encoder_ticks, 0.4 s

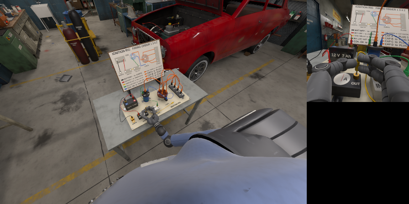R joints 4 43 -67 106 60 -4 118, 648 -202 914, 99 14 4, 14 -99 2, 1, tips 0 -14 159, 15 8 160, -15 11 161. Torso joints 914. Base. Camera 122 -39 1723, 56 -26 -79, -43 -90 0
2098,2536,1281,3256,2732,2000,3387,1,0,-14,159,15,8,160,-15,11,161,914,0,0,2048

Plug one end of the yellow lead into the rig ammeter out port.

2097,2534,1281,3250,2732,2004,3389,0,0,3,148,15,-5,152,-15,-4,152,914,0,0,2048
